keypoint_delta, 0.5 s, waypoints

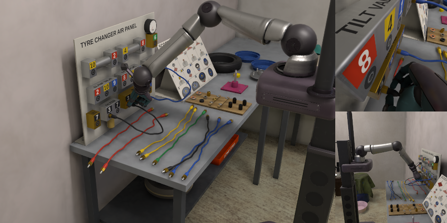R -153 726 1504, -50 86 10, 48 18 86, 5, tips 18 32 107, 18 60 108, 7 45 63, -10 43 56, -22 42 51. Base. Camera 1616, 0 45 89, 100 -1 0

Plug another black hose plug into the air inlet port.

R500500500497499495503501505t499496499i499506499m500498510r500498507l500498506 B500500500
